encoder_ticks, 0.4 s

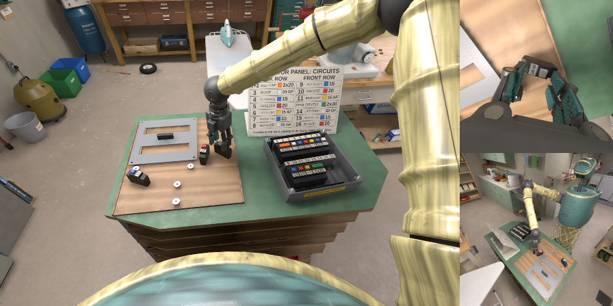R joints 118 13 45 100 -63 -53 103, 722 26 976, 0 0 -100, -60 -80 1, 50. Torso joints 721. Base. Head -1 48. Camera 128 -2 1567, 67 -1 -74, -2 -100 0
3392,2198,2564,3181,1336,1449,3218,50,721,0,0,2048,2036,2595

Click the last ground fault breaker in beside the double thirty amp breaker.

3376,2195,2559,3177,1321,1462,3231,50,720,0,0,2048,2036,2594
